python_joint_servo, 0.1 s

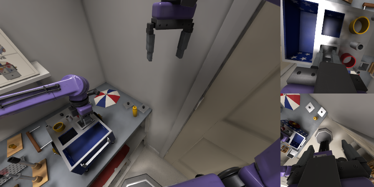R joints 170 17 38 74 108 136 159, 418 -161 456, 0 0 -100, 0 -100 0, 94. L joints 123 46 66 110 -28 -117 -133, 433 200 145, -13 16 -98, 77 64 0, 29. Torso joints 671. Base. Head -12 43. Camera 131 -17 573, 71 -15 -68, -21 -98 0
right.servo_j([2.960, 0.289, 0.665, 1.288, 1.892, 2.379, 2.783])
right.gripper.move(0.094)
left.servo_j([2.153, 0.802, 1.146, 1.925, -0.482, -2.041, -2.319])
left.gripper.move(0.029)
torso.move(0.671)
base.move(0.000, 0.000, 0.000)
head.move(-0.209, 0.751)

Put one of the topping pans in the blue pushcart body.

left.servo_j([2.140, 0.804, 1.144, 1.930, -0.502, -2.026, -2.323])
left.gripper.move(0.038)
